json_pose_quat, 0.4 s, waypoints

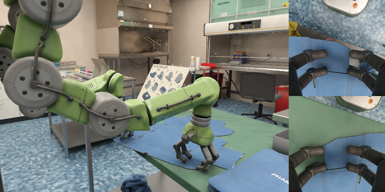R 478 -212 3, -3 12 -99, -30 95 13, 37, tips 18 -28 132, 18 24 131, -18 24 131, -18 -28 131. L 375 114 1, 4 -13 -99, -30 94 -14, 36, tips 18 28 132, 18 -24 130, -18 -24 130, -18 28 131. Base. Camera -13 -694 383, 52 83 -21, 84 -54 -1
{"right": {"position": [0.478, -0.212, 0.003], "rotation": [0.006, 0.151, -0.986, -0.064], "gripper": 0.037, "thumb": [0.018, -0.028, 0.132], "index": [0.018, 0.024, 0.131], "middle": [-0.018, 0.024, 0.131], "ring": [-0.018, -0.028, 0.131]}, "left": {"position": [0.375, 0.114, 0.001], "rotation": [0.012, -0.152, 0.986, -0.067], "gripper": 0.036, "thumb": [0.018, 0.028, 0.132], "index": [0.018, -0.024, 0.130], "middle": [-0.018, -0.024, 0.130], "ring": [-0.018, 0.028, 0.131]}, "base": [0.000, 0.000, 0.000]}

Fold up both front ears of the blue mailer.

{"right": {"position": [0.423, -0.187, 0.002], "rotation": [0.002, 0.048, -0.996, -0.068], "gripper": 0.018, "thumb": [0.018, -0.021, 0.129], "index": [0.018, 0.018, 0.129], "middle": [-0.018, 0.018, 0.129], "ring": [-0.018, -0.021, 0.128]}, "left": {"position": [0.389, 0.149, 0.003], "rotation": [0.007, -0.052, 0.996, -0.069], "gripper": 0.014, "thumb": [0.018, 0.021, 0.129], "index": [0.018, -0.019, 0.129], "middle": [-0.018, -0.019, 0.129], "ring": [-0.018, 0.021, 0.128]}, "base": [-0.001, 0.000, 0.000]}
